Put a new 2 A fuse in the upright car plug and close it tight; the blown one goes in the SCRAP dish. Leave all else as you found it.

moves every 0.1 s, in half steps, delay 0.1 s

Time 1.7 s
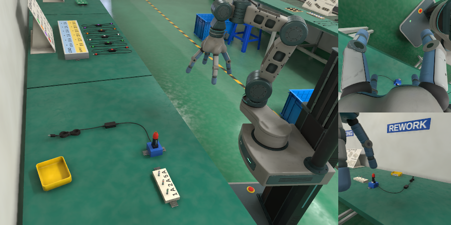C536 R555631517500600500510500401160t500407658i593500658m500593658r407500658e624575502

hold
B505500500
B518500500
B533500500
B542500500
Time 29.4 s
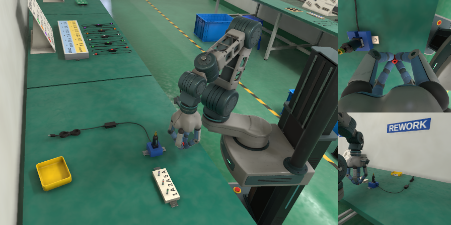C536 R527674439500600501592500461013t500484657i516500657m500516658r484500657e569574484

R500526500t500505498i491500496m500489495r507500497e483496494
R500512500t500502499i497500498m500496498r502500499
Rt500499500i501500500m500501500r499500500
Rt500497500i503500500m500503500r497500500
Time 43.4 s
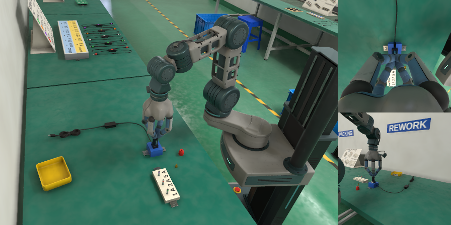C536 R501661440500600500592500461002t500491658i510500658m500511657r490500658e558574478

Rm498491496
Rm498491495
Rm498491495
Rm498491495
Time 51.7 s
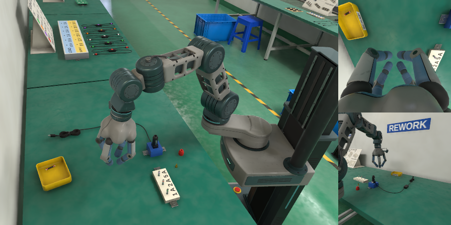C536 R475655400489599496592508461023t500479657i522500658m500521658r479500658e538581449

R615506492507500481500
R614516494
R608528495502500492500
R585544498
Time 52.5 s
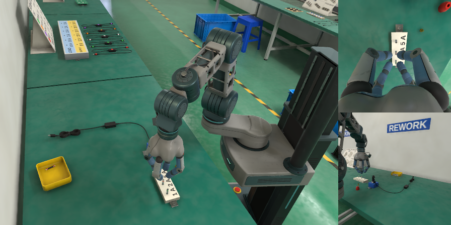C536 R509666398500600500592500461023t500479657i522500658m500521658r479500658e549577453

hold
hold
hold
hold
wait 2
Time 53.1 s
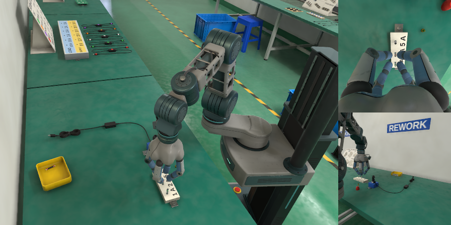C536 R509669398500600500592500461023t500479657i522500658m500521658r479500658e548577453

R502514500
R504528501t500505500i494500500m500494500r505500500
R504530501
R502522500t500505500i494500500m500494500r505500500
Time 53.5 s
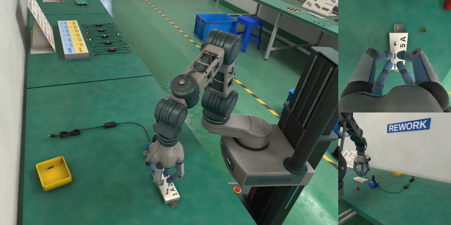C536 R510673398500600500592500461019t500481657i520500658m500519658r481500658e548578452

R500512500t500505500i494500499m500494499r505500500
Rt500505500i494500500m500494500r505500500
Rt500505500i494500500m500494500r505500500
Rt500505500i495500500m500495500r506500500
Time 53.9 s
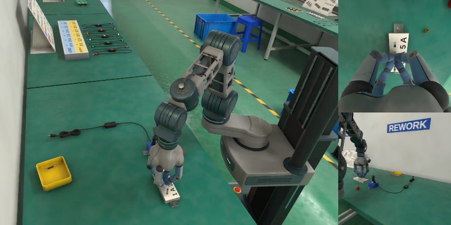C536 R510675398500600500592500461005t500487658i512500658m500512658r487500658e547578451

Rt500505499i493500499m500494499r506500499
Rt500500499i498500499m500498499r507500499
Rt500503498i494500497m500494497r505500497
Rt500507497i490500494m500489494r509500495
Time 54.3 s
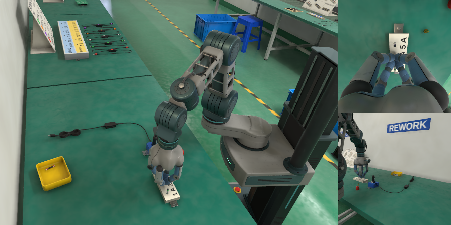C536 R510675398500600500592500461003t500488658i511500659m500510659r489500659e547578451

Rt500508497i488500494m500488494r509500494
Rt500506497i490500494m500490494r508500495
Ri490500495m500490495
R500494500
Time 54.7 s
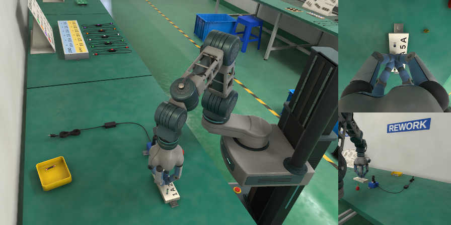C536 R510675398500600500592500461001t500489658i510500658m500510658r489500658e547578451

R500484500
R500468500
R500452500
R499432506t500506497i490500494m500489494r509500495
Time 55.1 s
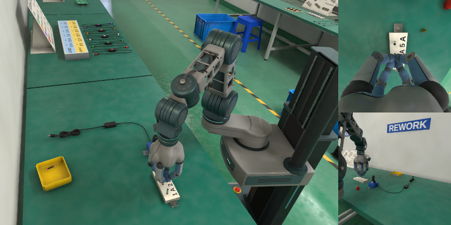C536 R510669398500600500592500461001t500489657i510500658m500510658r489500658e548577453

R496414516i489500494
R491418537
R486442567
R481468590
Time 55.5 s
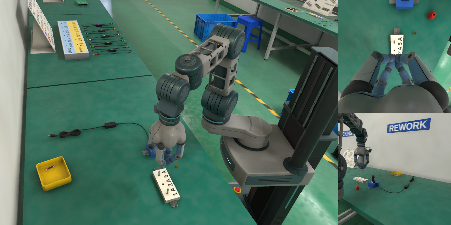C536 R508654403500600499592500461001t500489657i510500658m500510658r489500658e551575459

R478488600
R478498602
R480500602
R482502594
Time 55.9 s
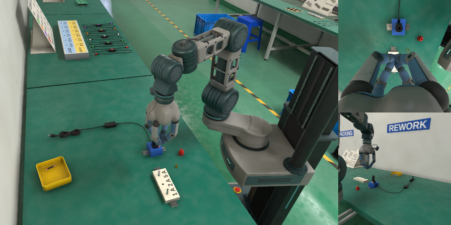C536 R504651427500600499592500461001t500489657i510500658m500510658r489500658e557574474

R483506578
R487512556
R492514535
R498512516
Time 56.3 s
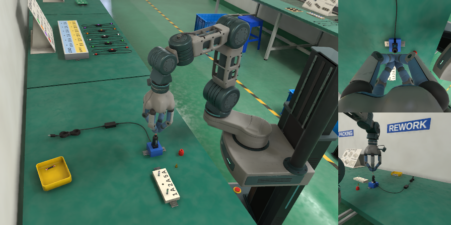C536 R501653440500600499592499461001t500489657i510500658m500510658r489500658e560574479

R499506504
R500502500
hold
hold
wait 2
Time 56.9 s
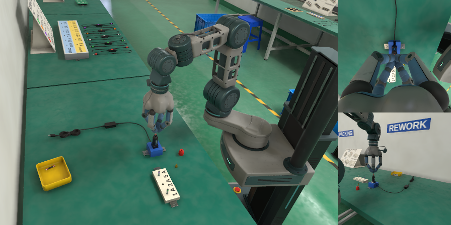C536 R501654441500600500592500461001t500489657i510500658m500510658r489500658e560574480

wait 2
R500502498
R500504498
R500508498
R500508500
R500510500
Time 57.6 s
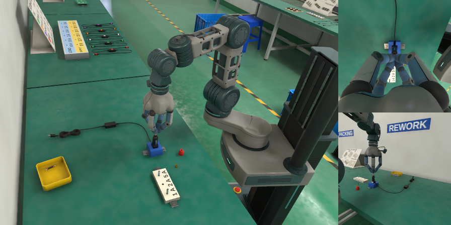C536 R501656440500600500592500461001t500489657i510500658m500510658r489500658e559574479

R500510500
R500510500
R500510500m501488494r509500496
R500510500
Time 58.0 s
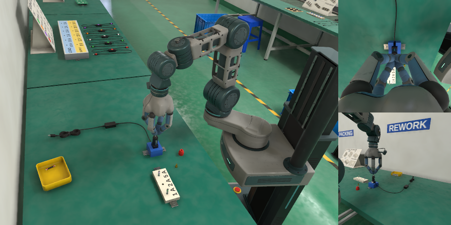C536 R501657440500600500592500461001t500489657i510500658m500510658r489500658e559574479

R500510500
R500510500
R500510500
R500510500
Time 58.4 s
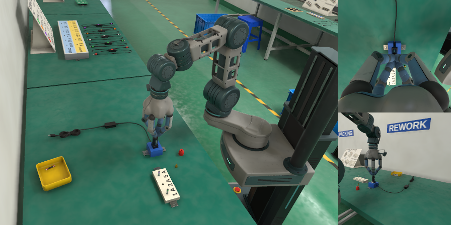C536 R501660440500600500592500461001t500489657i510500658m500510658r489500658e558574479

hold
R500502500
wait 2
Rt500503499i495500498m501494497r505500498
Rt500501500i501500500m500500501r501500500
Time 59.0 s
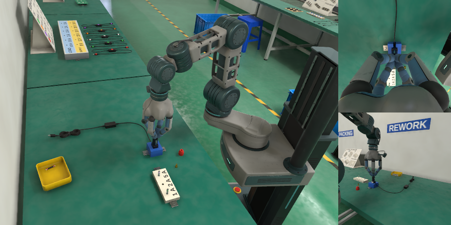C536 R501661440500600500592500461001t500489657i510500658m500510658r489500658e558574478

Rt500498500i502500500m500502500r498500500
Rt500496499i504500499m500504499r496500499
Rt500489499i510500499m500512498r489500499
Rt500489499i510500499
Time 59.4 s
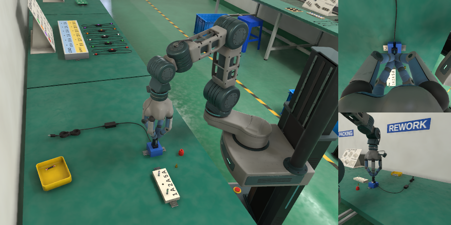C536 R501661440500600500592500461007t500486657i513500658m500513658r487500658e558574478

Rt500494501m500508500r493500500
Rt500499501i503500500m500503500
hold
hold
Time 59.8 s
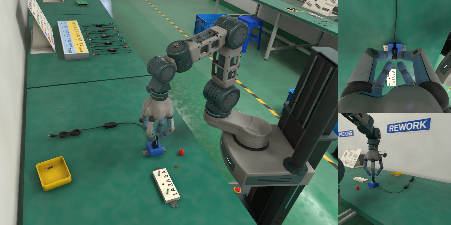C536 R501661440500600500592500461025t500479658i522500657m500522658r478500658e558574478

hold
R502484500
R505468497
R524462479
R547470460m500499500
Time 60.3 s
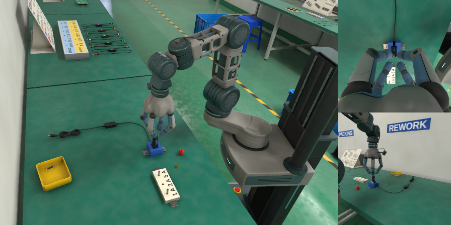C536 R503656439500600499592500461024t500479658i522500657m500522658r478500658e560573479

R567490442
R575514436
R570544440
R557564452
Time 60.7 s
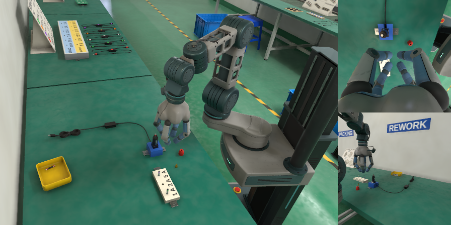C536 R516657427499600500592500461024t500479658i522500657m500521658r478500658e563573479

R534570469
R516566485
R505552497
R502536500500500500500
